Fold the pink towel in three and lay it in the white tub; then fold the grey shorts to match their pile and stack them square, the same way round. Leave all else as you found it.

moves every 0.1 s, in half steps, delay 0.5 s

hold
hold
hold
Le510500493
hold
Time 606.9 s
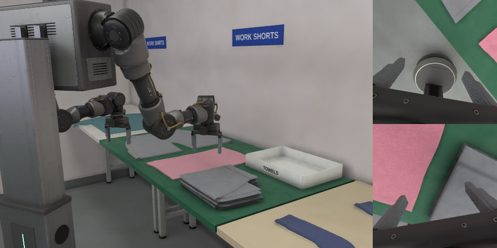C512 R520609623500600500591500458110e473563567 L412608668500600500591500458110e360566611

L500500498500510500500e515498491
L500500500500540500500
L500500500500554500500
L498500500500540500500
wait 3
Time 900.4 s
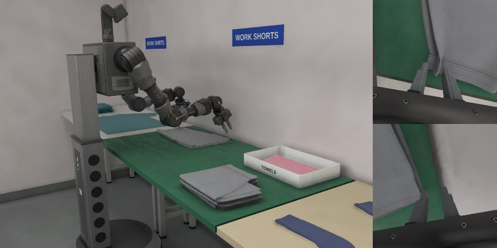C512 R561620771542587525575451544024e476586712 L486621846505600503414506449027e415582815

R433472516491500514500 L485476447504500492500
R435478516493500514500 L489480445504500492500
R439482517493500514500 L489486447504500494500e475514485
R449486515493500512500 L492490456502500494500e476512497
R467492510 L494496472
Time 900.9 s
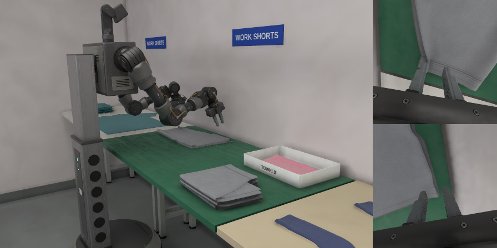C512 R545610773530594517581465548029e476585714 L482611834512599508415515449030e409588805

hold
hold
hold
R500504504498492500505 L501516488502496496506
R498506508496484500504 L501530476502492492500
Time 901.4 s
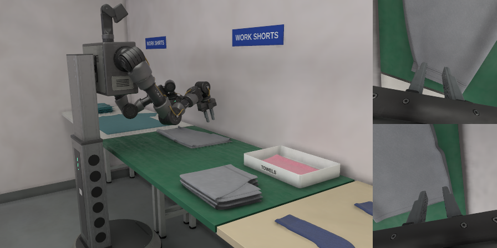C512 R532605777521597512583475549029e474585717 L479608823518598511416521450030e403591801

R497508510496480498500 L502544468503488488500
R499510510496478496500 L504542466503486488509
R499512512494476496500 L502542464503484486500
R499512512494472498503 L504536464503482486500
R499512514494472498500 L502528466499480486500
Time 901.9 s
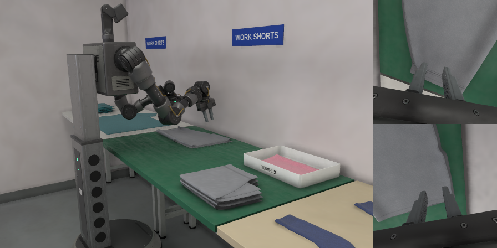C512 R532606778520597512581476554034e474585718 L480611821520597512418523448030e401592801

R499514514494470496505 L502518468495476488504
R499514516494470496500 L502512468493472490500
R497516516494468496503 L504508468490468491500
R499514518494468496500 L504506470490466491500
R499516518492466496500 L504506472488466491504
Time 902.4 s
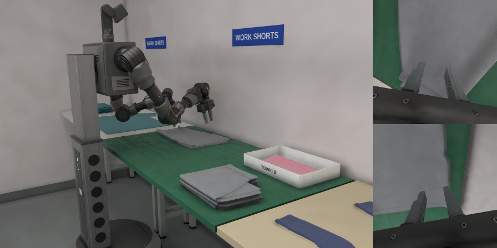C512 R531609781520597512567477570035e473584719 L480620813528594518429533438039e392595806

R499516516492466496500 L503506474488466491500
R497516518492466496504 L504504472488464491500
R497516518494466496500 L504504470488464491500
R497518518494466496503 L504504470488464491504
R497518518492466498500 L504506468488464491500
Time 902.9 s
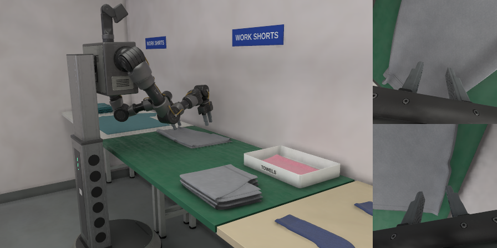C512 R531613785520597512545480587041e472584722 L481622805531593519451532419047e391595809

R497518518492464498500 L502506466488464493500
R497516518492464498500 L500506464486466495500
R497518518492466498504 L500506462486466495504
R497516518492468498500 L500506460486466495500
R497516518494468498503 L500506460488466497500
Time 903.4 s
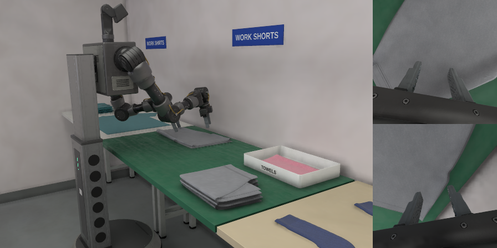C512 R531617789520597512518484597048e473582723 L482624798532593519480526406051e393594811

R497516516494468498500 L498506462486468497500
R497516516494470498500 L498506462488468497503
R497516516494472498500 L496506462488470497500
R497514516494472498503 L498504462488472497500
R497514514494474498500 L498504464488474497500
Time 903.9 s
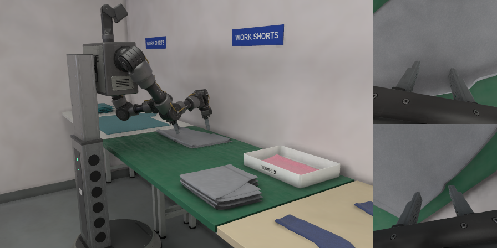C512 R530621793519598511489491599055e475580726 L482625789530594518509516402055e397593809

R497512514494476498500 L498504464490476497500
R497512512494478498500 L498504468492478498500
R497510512496480498500e502494506 L498504472492480498505
R498506506498488500500 L499502482
R498502502500494500505 L498500492498494500500
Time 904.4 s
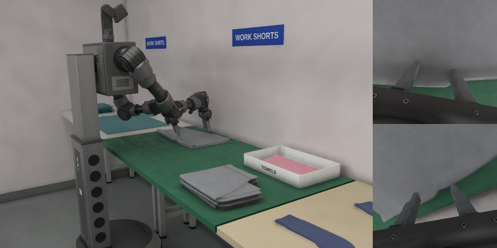C512 R529625797518598510465497594058e478577728 L481626780528595516534506406058e399592806

L500500498500498500497
R500500500500500500500
R500500500500500500497
hold
hold
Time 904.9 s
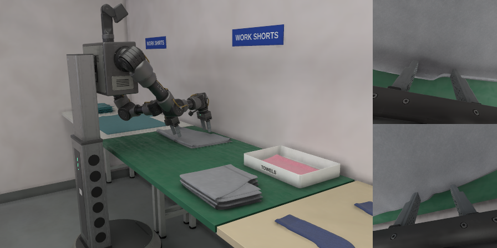C512 R529627799518598510453500588058e478576730 L481627774527595515546501411063e401592804

R500506502 L498504502
R498510502500502500500 L498510504
R498516504 L498516506
R498518506 L498518504498500500500
R500520506 L498520504
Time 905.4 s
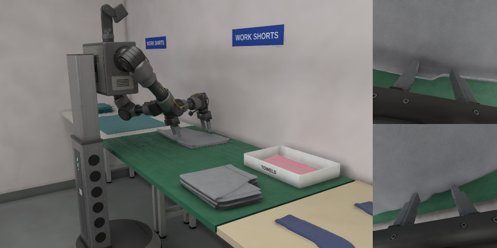C512 R529627799518598510453500588060e478576729 L481627774527595515547501412060e401592803

R498518504 L498520504
R498516504 L498516506
R498514504 L498514504
L500508504
L500504502
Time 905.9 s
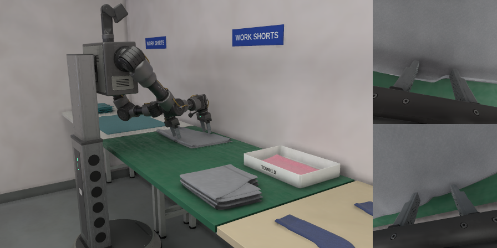C512 R529631800518598510454500589060e479575730 L481631775527595514547500411060e399593803

hold
R500500500
hold
R500502500
R502502500 L500502500
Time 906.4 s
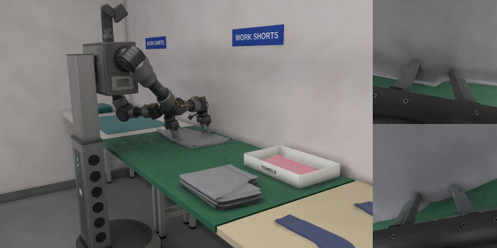C512 R528634801518598510454500589060e479575730 L481634776527595514547500412060e398593802

R502504500 L500504500
R502506500
R500506500
R500506500 L502502500
R500506500
R502506500
L500502500
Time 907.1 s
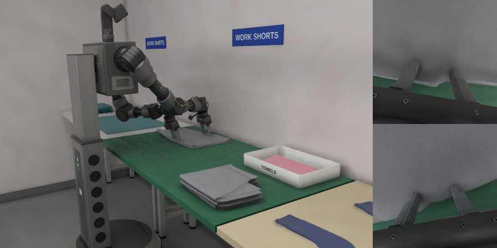C512 R529634801518598510454500589060e480574730 L481634776527595514547500412060e398593802

L502504502
L502504502500502500500
R500506500
hold
hold
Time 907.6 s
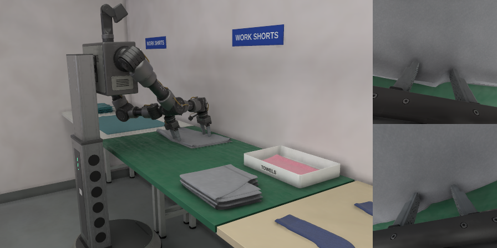C512 R529635801518598510454500589060e480574730 L481634776527595514547500412060e398593802

hold
L502504500
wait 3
R502508500
hold
R500506500 L502504502
R500506500500500500490 L502504502500500500490
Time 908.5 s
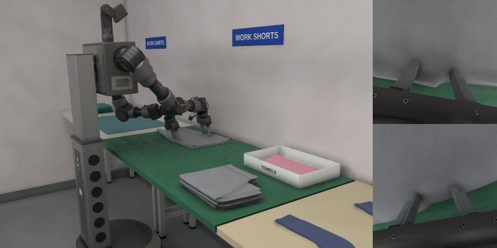C512 R529635801518598510454500589060e480574730 L481635776527595514546500411060e398593802

R500506500500500500490 L502504500500500500490
R502508500500500500490
hold
R500506500500500500491 L500506500500500500492
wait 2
R500508500 L500504502
R500508500500500500492 L500504502498500500490
